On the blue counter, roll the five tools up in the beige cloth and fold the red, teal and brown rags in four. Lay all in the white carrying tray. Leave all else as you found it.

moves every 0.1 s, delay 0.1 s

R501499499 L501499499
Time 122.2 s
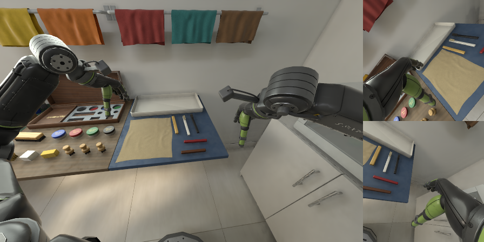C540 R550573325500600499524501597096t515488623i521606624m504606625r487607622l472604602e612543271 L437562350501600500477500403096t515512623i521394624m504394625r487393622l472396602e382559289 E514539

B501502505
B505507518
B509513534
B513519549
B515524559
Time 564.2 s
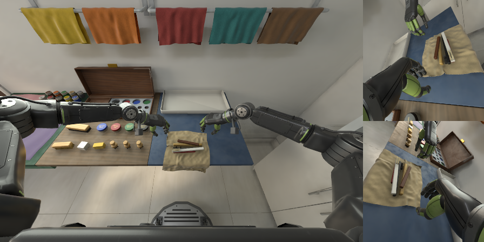C549 R535634347493600503408493537036t515521624i521572626m504572625r487572622l473575609e611573284 L471634346503600501408503461031t515476625i521430626m504430625r488430621l472428610e394552295 E500549

R491509507500491500500 L510509513500508500500t500494498i500504499m500501499
R491510507500491500500 L511509513500508501500t500501500i501500500m500501500
R491510506500492500500 L511509513500508501500t500501500i500499500m500501500
R492510504501494500500 L509509510500507500500
R494510503501496500500 L506509506501504500500
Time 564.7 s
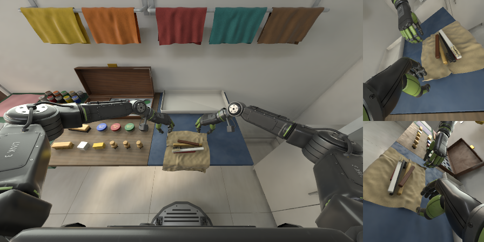C549 R531640351493600501403493523036t515521624i521572626m504572625r487572622l473575609e604578289 L477639353502600500403502476026t515473624i521433625m504432625r488432621l472430610e402562300 E500549

R496510502500498500500 L504509504501502500500
R497510501 L503509502
R498510501 L502509501
R499509501 L501508500
R499507500 L501506500
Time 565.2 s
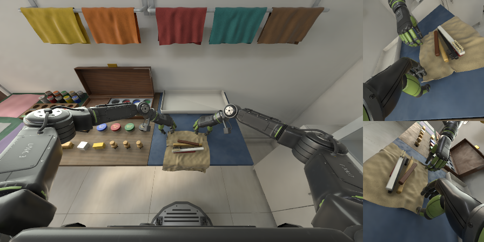C549 R529646352493600501402493520036t515521624i521572626m504572625r487572622l473575609e600582291 L479645355502600500402502479026t515473624i521432625m504432625r488432621l472430610e407567302 E500549

R499505499 L501504500
Re498498502
L500502499
hold
hold
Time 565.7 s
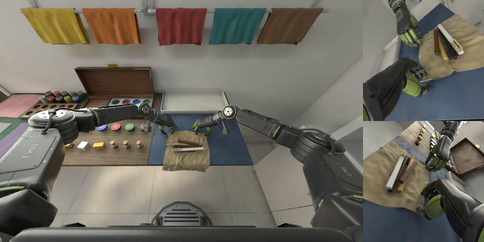C549 R529648353493600502402493520036t515521624i521572626m504572625r487572622l473575609e599582292 L479646356502600501402502478027t515474624i521432625m504432625r488432621l472430610e408569302 E500549

Rt500505501i500494500m500495500r500495500l500495500 Lt499496500i500504500m500504500r500504500l500505500
Rt500505500
Rt500505500m500495500l500495500
Rt501506499i500496499m500499500r500493500l500493500 Lt500495499i500502500r500505500l500505499
Rt501512497i500493498m500497499 Lt501488497i500505498m500502499r500505500
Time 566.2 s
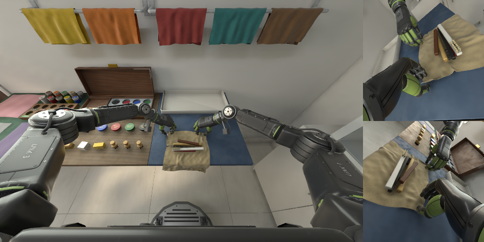C549 R529648353493600502402493520026t515526624i521567626m504567625r487567622l473569609e599582293 L479646356502600501402502478022t515473624i521436625m504436625r488436621l472435610e408569303 E500549

Rt502516496i500491498m500496499r500495500l500495500 Lt501482495i500508498m500504499
Rt501510498i500494499 Lt501484495i500508497l500502500
Rt500502500i500498500r500497500l500497500 Lt500492498i500505499r500502500
Rt499497501m500499500r500497500l500497500 Lt500500501i500502500m500501500l500502500
Rt499495502i500501501r500497500l500497500 Lt500504502i500500501r500502500l500502500
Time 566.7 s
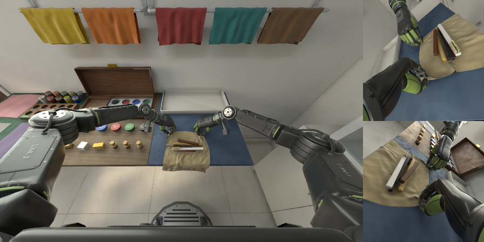C549 R529648353493600502402493520006t516539621i521558624m504563624r487560622l473562609e599582292 L479646356502600501402503479000t516456620i521443623m504441624r488441621l472439609e408569302 E500549

Rt500497501m500499500 Lt500502501i500501500r500502500l500503500
Rt500504499i500496499m500497500r500498500 Lt500495498i500504499m500503500r500503500
Rt501511496i500492497m500495499l500499500 Lt501492497i500505499
Rt501511497l500498500 Lt501492497m500503499
Rm500496499r500499500 Li499505498m500503499r500501500l501501500
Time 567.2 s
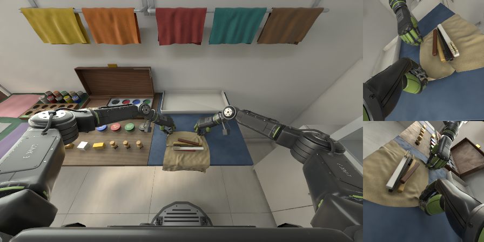C549 R529648353493600502402493520000t516543620i521554623m504560624r487557622l472559609e599582292 L480646356503600501402503478000t516457621i521445624m504443624r488445621l472443609e408569302 E500549

Rt501505498i500496499m500497499r500498500l500498500 Lt501492497i499506498l501502500
Rt499494504i500501502m500497501r500495500l500496500 Lr500501500
Rr500495500l500496500 Lm500501500
Rt499496503i500499501m500497501r500494500l500496500 Lt501492497i500507498m500501500r500501500
Rt500501501i500497500m500496500r500494500l500496500 Ll500501500
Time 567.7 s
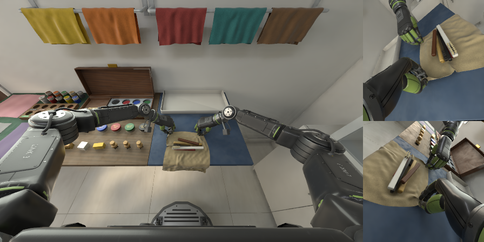C549 R529648353493600502402492520000t515542623i521556625m504556625r487552622l472554609e599582292 L479646356503600501402503478000t516456621i521445624m504445623r488446621l473444609e408569302 E500549

Ri500496500m500495500l500496500 Lt501491497m500502500r500501500
Rt500502501i500495500m500495500l500496500
Rt500503501i500495500m500495500 Lr500501500l500501500
Rt500504500i500494499m500494500 Lt501491496i499508497r500501500
Rt500504499i500496498m500499499 Lm500502499
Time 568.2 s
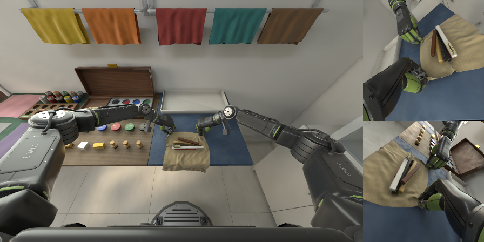C549 R529648353493600502402492520000t515543625i521553626m504550626r487547622l472549609e599582292 L479646356503600501402503478000t516456621i521445624m504446624r488447621l473446609e408569302 E500549

Rt501511496i499491497m500497498 Lt501490496
Rt501518493i498488495m501496497
Rt502520492i498486495m501494498
hold
Rm500495497 Lr500501500l500501500
hold
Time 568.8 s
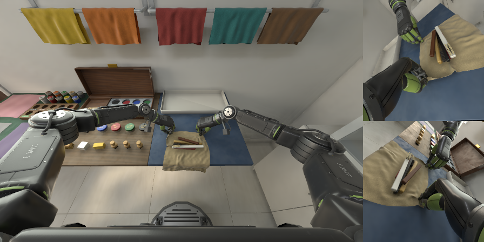C549 R529648353493600502402493520000t514545624i522552626m504548626r487547622l472549609e599582292 L479646356503600501402503479000t516456621i521445624m504447623r488448621l473446609e408569302 E500549

R500499499 L499499499
R500497499 L499498499
R500495499 L499497499
R499494499 L499495499
R499495499
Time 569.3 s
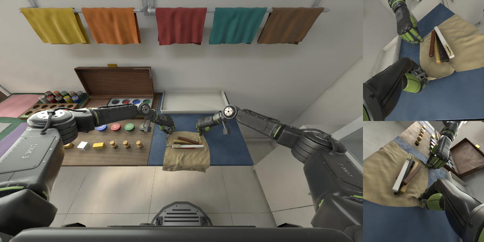C549 R529647352493600501402493520000t514546624i522551626m503548625r487547622l472549609e599582291 L479646356502600501402502478000t516456621i520445625m504447623r488449621l473447609e408569302 E500549

R500497499
hold
hold
hold
hold
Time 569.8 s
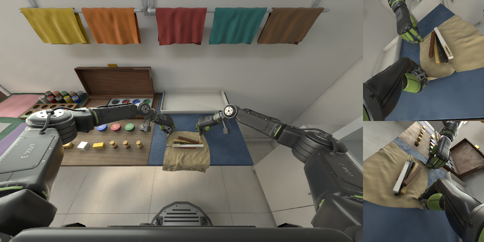C549 R529646353493600502402493520000t514546624i522551626m503548625r487547622l472549609e599581292 L479645356502600501402502478000t516456621i520445625m504447623r488449621l473447609e408568302 E500549

hold
hold
hold
hold
hold
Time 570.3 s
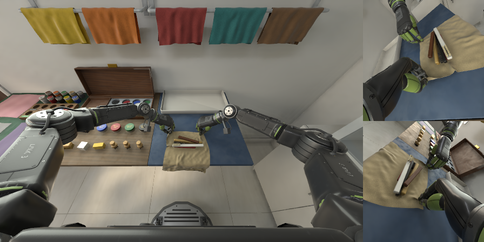C549 R529646353493600502402493520000t514546624i522551626m503548625r487547622l472549609e599581292 L479645356502600501402502478000t516456621i520445625m504447623r488449621l473447609e408568302 E500549

hold
hold
hold
hold
hold
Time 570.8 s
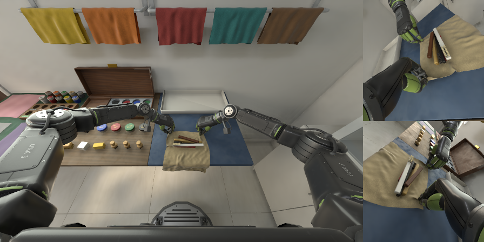C549 R529646353493600502402493520000t514546624i522551626m503548625r487547622l472549609e599581292 L479645356502600501402502478000t516456621i520445625m504447623r488449621l473447609e408568302 E500549

hold
hold
hold
hold
hold
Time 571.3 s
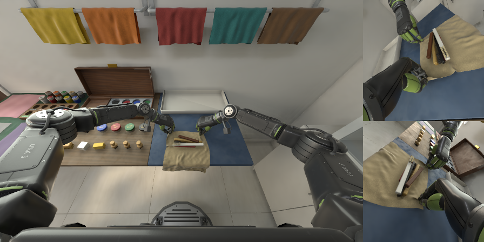C549 R529646353493600502402493520000t514546624i522551626m503548625r487547622l472549609e599581292 L479645356502600501402502478000t516456621i520445625m504447623r488449621l473447609e408568302 E500549

hold
R500498503500502500500 L500498502500498500500
R500498507500505499500 L500498506500495500500
R499497511500507499500 L501497509500493500500
R499497512500508499500 L500497510500492500500
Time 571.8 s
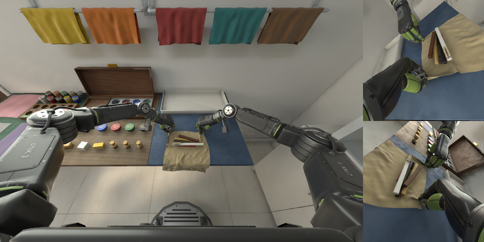C549 R529646355494600502403493525000t514546624i522551626m503548625r487547622l472549609e599581292 L479645358502600500404502474000t516456621i520445625m504447623r488449621l473447609e408568302 E500549

R499496514500508500500 L500497512500491500500e507494505
R500496514500509500500 L500497512500491501500
R500497514500509499500t501498500i499499499m501502500r500504500l501504500 L500496513501491501500
R499497514500509499500t500497500m500503501 L500496513501491500500
R499497514500509499500i500499499 L500498512500491500500
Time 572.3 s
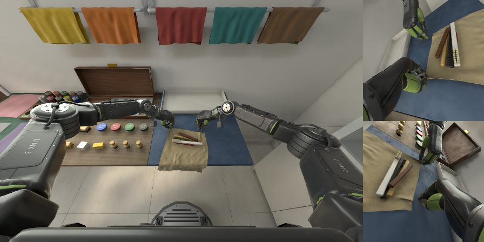C549 R529645363495600502409494540000t514544625i521552626m504549625r487549622l473551609e596580295 L479643365501600501409502458000t516456621i520445625m504447623r488449621l473447609e411565304 E500549

R499497514500509499500t500502498i500497499m500501500 L500498512500491501500
R499497515501509499500t501504498m500499499 L500497513500491501500
R500498515500509500500i500496499 L500497513500491501500
R500498514500510500500 L501498513501491500500
R499498513500509499500e490495507 L500498512500491500500
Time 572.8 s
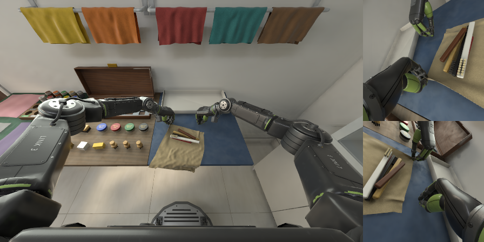C549 R529644372496600502417496556000t514543624i522552626m503550625r487551622l473553609e592578298 L480643372500600500418500443000t516456621i520445625m504447623r488449621l473447609e416563306 E500549

R499498511500507499500i499497499e491495506 L500498509500493501500
R500497508500505500500e493497505 L500498507501495501500
R500499503
R500498501501501500500 L500498500500499500500
hold
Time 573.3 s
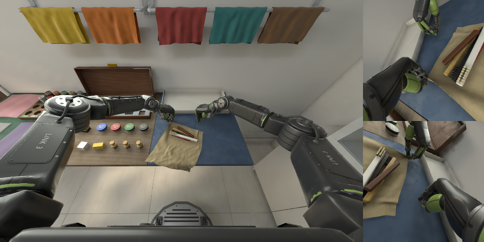C549 R529644376497600502423496563000t514543624i522552626m503550625r487551622l473553609e589577300 L480643376500600501424500435000t516456621i520445625m504447623r488449621l473447609e419561308 E500549

Ri500497499
hold
hold
hold
hold
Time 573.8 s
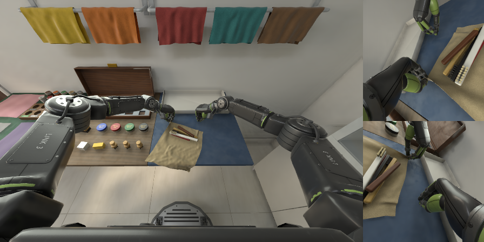C549 R529644377497600503423496563000t514543624i522552626m503550625r487551622l473553609e589577300 L480643377500600500424500435000t516456621i520445625m504447623r488449621l473447609e419561308 E500549

hold
hold
hold
hold
hold
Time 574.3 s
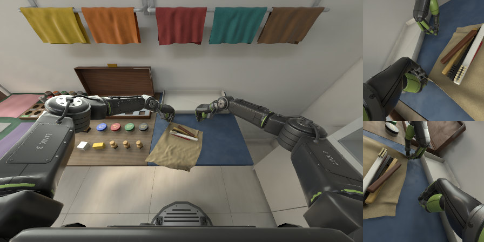C549 R529644377497600503423496563000t514543624i522552626m503550625r487551622l473553609e589577300 L480643377500600500424500435000t516456621i520445625m504447623r488449621l473447609e419561308 E500549

Rt500503499
hold
hold
hold
hold
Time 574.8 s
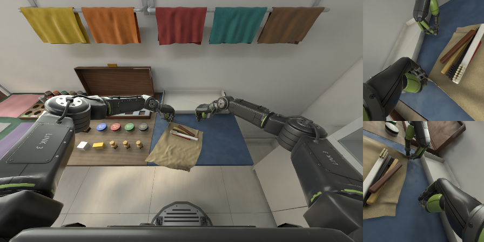C549 R529644377497600503423496563000t514543624i522552626m503550625r487551622l473553609e589577300 L480643377500600500424500435000t516456621i520445625m504447623r488449621l473447609e419561308 E500549

hold
hold
hold
hold
hold
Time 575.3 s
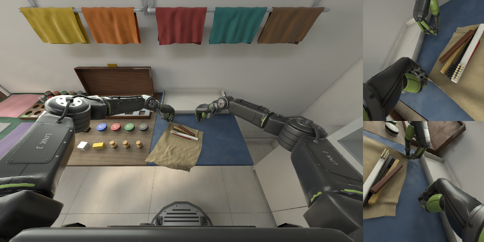C549 R529644377497600503423496563000t514543624i522552626m503550625r487551622l473553609e589577300 L480643377500600500424500435000t516456621i520445625m504447623r488449621l473447609e419561308 E500549

hold
hold
hold
hold
hold
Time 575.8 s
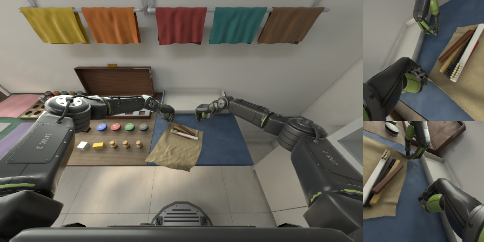C549 R529644377497600503423496563000t514543624i522552626m503550625r487551622l473553609e589577300 L480643377500600500424500435000t516456621i520445625m504447623r488449621l473447609e419561308 E500549

hold
hold
hold
hold
hold
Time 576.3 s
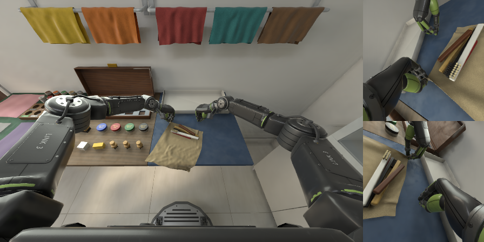C549 R529644377497600503423496563000t514543624i522552626m503550625r487551622l473553609e589577300 L480643377500600500424500435000t516456621i520445625m504447623r488449621l473447609e419561308 E500549

hold
hold
hold
hold
hold
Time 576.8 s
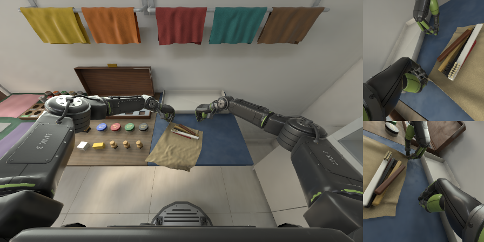C549 R529644377497600503423496563000t514543624i522552626m503550625r487551622l473553609e589577300 L480643377500600500424500435000t516456621i520445625m504447623r488449621l473447609e419561308 E500549

hold
hold
hold
hold
Rt501504499
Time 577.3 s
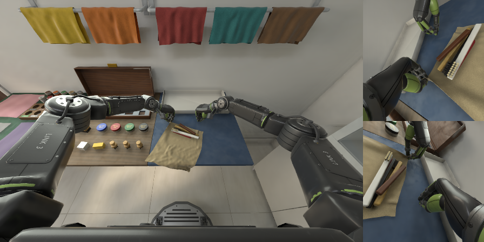C549 R529644377497600503423496563000t514543624i522552626m503550625r487551622l473553609e589577300 L480643377500600500424500435000t516456621i520445625m504447623r488449621l473447609e419561308 E500549

hold
hold
hold
hold
hold
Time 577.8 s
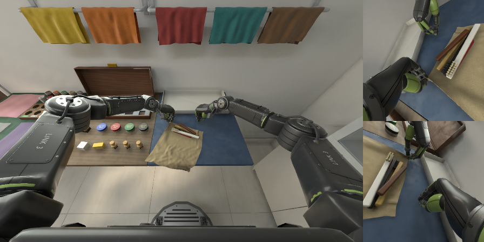C549 R529644377497600503423496563000t514543624i522552626m503550625r487551622l473553609e589577300 L480643377500600500424500435000t516456621i520445625m504447623r488449621l473447609e419561308 E500549

hold
hold
Rt500503499
hold
hold
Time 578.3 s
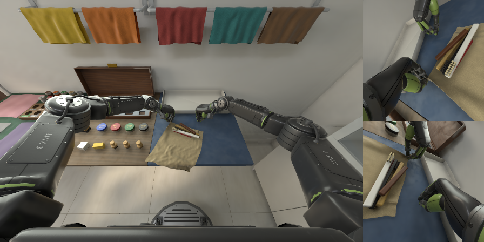C549 R529644377497600503423496563000t514543624i522552626m503550625r487551622l473553609e589577300 L480643377500600500424500435000t516456621i520445625m504447623r488449621l473447609e419561308 E500549

hold
hold
hold
hold
hold
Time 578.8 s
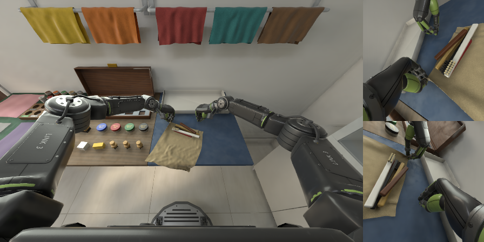C549 R529644377497600503423496563000t514543624i522552626m503550625r487551622l473553609e589577300 L480643377500600500424500435000t516456621i520445625m504447623r488449621l473447609e419561308 E500549

hold
hold
hold
hold
hold
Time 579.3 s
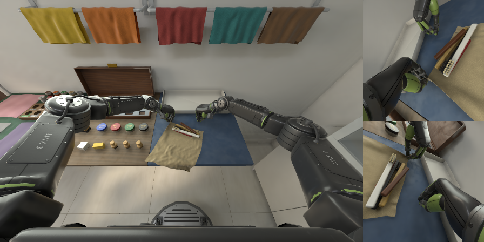C549 R529644377497600503423496563000t514543624i522552626m503550625r487551622l473553609e589577300 L480643377500600500424500435000t516456621i520445625m504447623r488449621l473447609e419561308 E500549

hold
hold
hold
hold
hold
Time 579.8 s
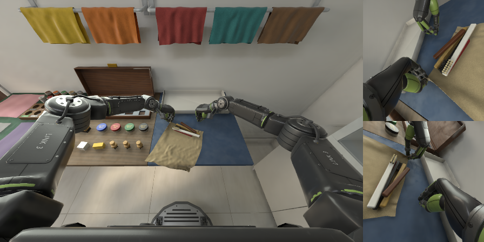C549 R529644377497600503423496563000t514543624i522552626m503550625r487551622l473553609e589577300 L480643377500600500424500435000t516456621i520445625m504447623r488449621l473447609e419561308 E500549

hold
hold
hold
hold
hold
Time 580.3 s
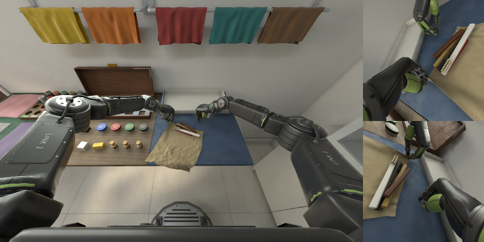C549 R529644377497600503423496563000t514543624i522552626m503550625r487551622l473553609e589577300 L480643377500600500424500435000t516456621i520445625m504447623r488449621l473447609e419561308 E500549

hold
hold
hold
hold
hold
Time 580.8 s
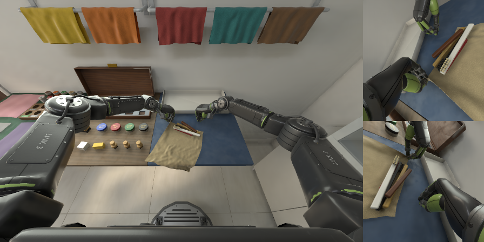C549 R529644377497600503423496563000t514543624i522552626m503550625r487551622l473553609e589577300 L480643377500600500424500435000t516456621i520445625m504447623r488449621l473447609e419561308 E500549

R493500498500498500500t500502499i500498499r500501500l499501500
R485502499500495500500t500493500i500507501m500508501r500509501l498509502
R479503499501493500500t500477501i501523502m500522502r499523501l498520502
R477503499501492501500t500468501i501530500m500525501r500526500l501523501
R478502499500493501500i499523499m501523499r501517499l501519499
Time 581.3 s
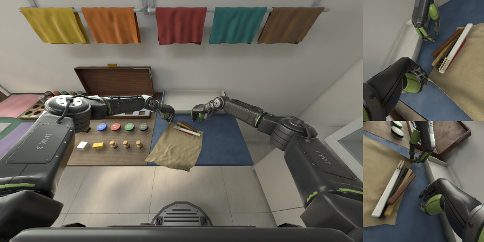C549 R522645377496600503418495557021t514529625i523566628m503565626r486566623l471567611e585578302 L480643377500600500424500435000t516456621i520445625m504447623r488449621l473447609e419561308 E500549

R482501498500496500500r501511499l501511499
R487500496501498500500r501506499l501508499
R491499493m500502500
R493499488t501501500i499499499r500502500
R495498485t501501500
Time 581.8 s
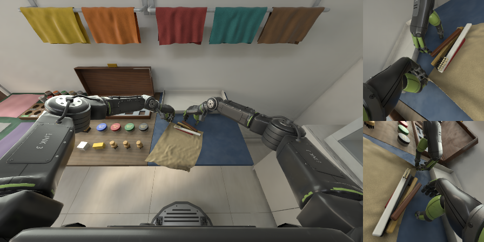C549 R514646375495600503415494552058t514510624i521583626m504582625r488582621l473585610e579580303 L480643376500600500424500435000t516456621i520445625m504447623r488449621l473447609e420561308 E500549

R496498485
R495499485
R495499487
R495499488e503496500
R495499489
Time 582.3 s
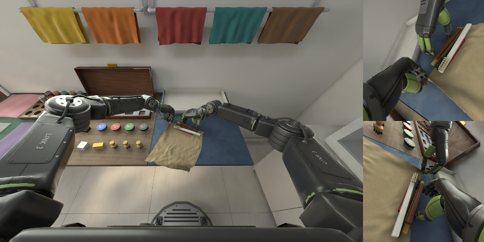C549 R511646368495600503415494552056t515511624i521582625m504582625r488583622l473585610e584580302 L480643377500600500424500435000t516456621i520445625m504447623r488449621l473447609e420561308 E500549

R495499489
R495499488
R495499488
R495499489
R495499489
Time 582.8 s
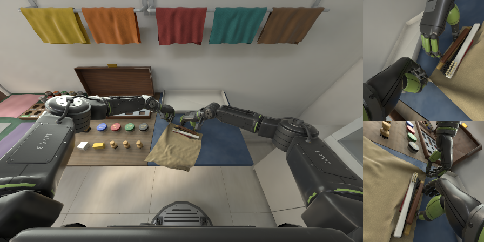C549 R509646362495600503415494552056t515511624i521582625m504582625r488583622l473585610e586578301 L480643377500600500424500435000t516456621i520445625m504447623r488449621l473447609e420562308 E500549

R496499489i501500500
R496499490
R496499490
R495499490
R495499491
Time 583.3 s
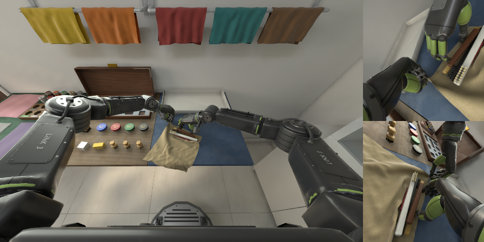C549 R506646357495600503415494552056t515511624i521582625m504582625r488583622l473585610e587578300 L480643377500600500424500435000t516456621i520445625m504447623r488449621l473447609e420562308 E500549

R496499491
R497499491
R497499491
R497499492
R497499493
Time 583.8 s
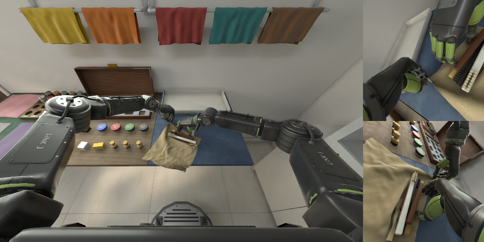C549 R504646353495600503415494552056t515511624i521582625m504582625r488583622l473585610e588579300 L480643377500600500424500435000t516456621i520445625m504447623r488449621l473447609e420562308 E500549

R497499494
R497499494
R498499495
R498499496
R499499497
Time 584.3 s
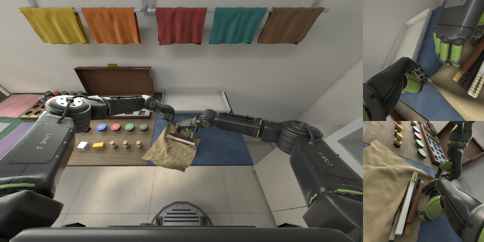C549 R503646351495600503415494552056t515511624i521582625m504582625r488583622l473585610e588579300 L480643377500600500424500435000t516456621i520445625m504447623r488449621l473447609e420562308 E500549

hold
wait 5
R501498499t500501500i500499500m500499500r500499500l500501500
R506498497t500503500i500498500r500495500l500495500
R512499495500499500500t501511499i499494500m500497500e509495497 L501499498
R517499494t501518497i499491499m500495499 L502499497
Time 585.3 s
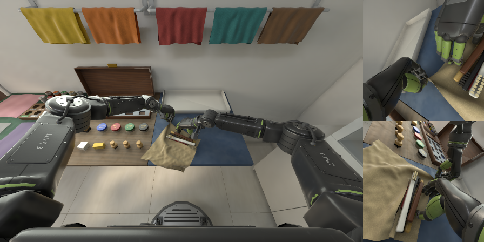C549 R505646350495600503415494552053t515513624i521581625m504582625r488580622l473582610e589579299 L480643377500600500424500435000t516456621i520445625m504447623r488449621l473447609e420562308 E500549

R517498493500499500500t500503500i500495500m500495500r500497500l500498499 L503499497
R516499493500499500500t500499500i500499500m500499500l500498499 L503499497
R514499493500499500500t499494502m500498501 L502500497
R513500493 L502500497
R512500493499499499500m500498500 L502500496
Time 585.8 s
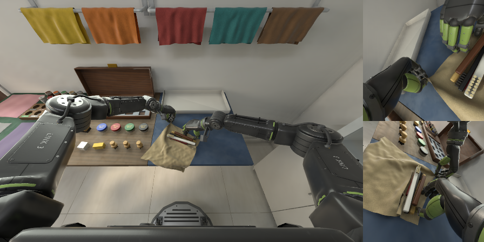C549 R513646347495600503414494550042t515519624i521575625m504577625r488576622l473578609e597577295 L481643376500600500424500435000t516456621i520445625m504447623r488449621l473447609e420561308 E500549

R509500494t500499500 L503499496
R505499495500499500500 L502499497
R503501497 L502499497
R501503499 L502499497
R500504499
